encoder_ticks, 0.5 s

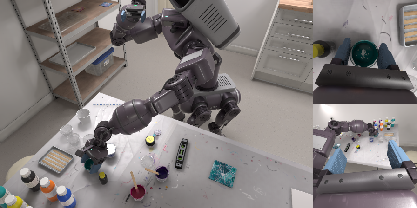R joints 113 32 -15 141 -125 80 39, 543 52 1164, 33 94 -7, 94 -33 -3, 94. L joints -44 123 63 67 85 -38 -130, 835 653 799, 49 32 -81, 55 -84 0, 60. Torso joints 28. Camera 661 1196 1645, -15 -70 -70, -98 21 0
3337,2406,1877,3647,631,2955,2494,94,1552,3451,2761,2808,3015,1619,563,60,28

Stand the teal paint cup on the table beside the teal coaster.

3337,2406,1877,3647,631,2955,2493,94,1552,3451,2761,2808,3014,1619,564,54,28
